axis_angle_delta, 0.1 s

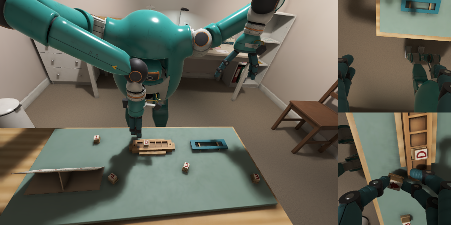R 387 -52 74, 0 0 -100, 99 -11 0, 23, tips 0 -16 146, 12 32 146, -12 16 147. L 295 327 270, 0 0 -100, 0 -100 0, 126, tips 0 75 145, 12 -74 147, -12 -74 147. Base. Camera 810 -34 504, -76 17 -63, 14 98 11

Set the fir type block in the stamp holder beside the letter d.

right position: 2.8 0.8 0.5; rotation: 0.00 0.00 1.00 16.4; gripper: 0.8; thumb: 0.0 0.5 -0.2; index: 0.0 0.0 0.0; middle: 0.0 -1.1 -0.4
left position: 0.0 0.0 0.1; rotation: -0.71 -0.63 -0.32 0.1
base: 0.0 0.0 0.0
